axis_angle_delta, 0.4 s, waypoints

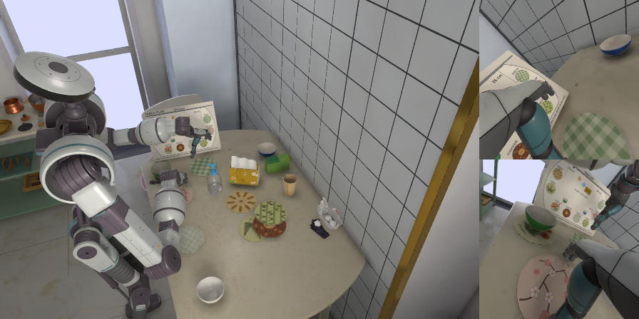R 368 192 22, 1 0 -100, 47 88 1, 119, tips 21 -32 141, 30 147 142, 6 148 143. L 563 425 104, -2 0 -100, -71 -70 2, 119, tips 21 38 137, 30 -153 138, 6 -153 139. Base. Camera 229 -1295 1441, 24 73 -64, 94 -35 -4

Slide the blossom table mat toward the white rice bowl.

right position: -0.5 0.6 -2.4; rotation: 0.36 -0.15 0.92 1.2; thumb: 0.0 -0.2 0.0; index: 0.0 -0.2 0.1; middle: 0.0 -0.1 0.0
left position: 0.0 0.0 0.0; thumb: 0.0 0.0 0.0; index: 0.0 0.0 0.0; middle: 0.0 0.1 0.1
base: 0.0 0.0 0.0
